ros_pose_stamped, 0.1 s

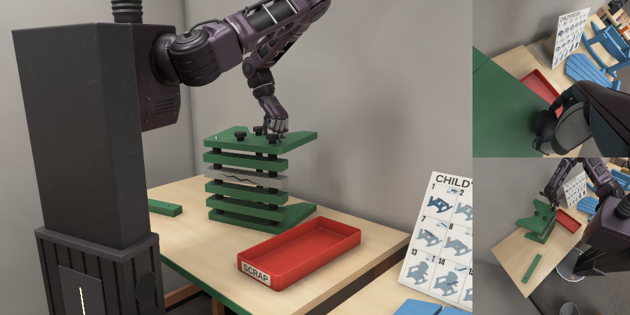R 419 -172 1045, 5 25 -97, -19 -95 -26, 27, tips 13 12 105, 12 67 105, 6 37 62, -8 34 55, -18 33 50. Base. Camera -635 -665 1290, 83 49 -26, 50 -87 -4
pose: {position: {x: 0.4188, y: -0.1724, z: 1.0449}, orientation: {x: -0.987, y: 0.096, z: -0.014, w: 0.130}}
gripper: {position: 0.0270}
thumb: {thumb_x: 0.0126, thumb_y: 0.0121, thumb_z: 0.1048}
index: {index_x: 0.0123, index_y: 0.0668, index_z: 0.1054}
middle: {middle_x: 0.0056, middle_y: 0.0367, middle_z: 0.0618}
ring: {ring_x: -0.0084, ring_y: 0.0336, ring_z: 0.0553}
little: {little_x: -0.0176, little_y: 0.0332, little_z: 0.0500}
base: {forward: 0.0000, left: 0.0000, turn_left: 0.000}

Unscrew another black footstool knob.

pose: {position: {x: 0.4178, y: -0.1713, z: 1.0444}, orientation: {x: -0.987, y: 0.088, z: -0.012, w: 0.131}}
gripper: {position: 0.0197}
thumb: {thumb_x: 0.0126, thumb_y: 0.0171, thumb_z: 0.1048}
index: {index_x: 0.0123, index_y: 0.0618, index_z: 0.1054}
middle: {middle_x: 0.0056, middle_y: 0.0367, middle_z: 0.0619}
little: {little_x: -0.0174, little_y: 0.0333, little_z: 0.0502}
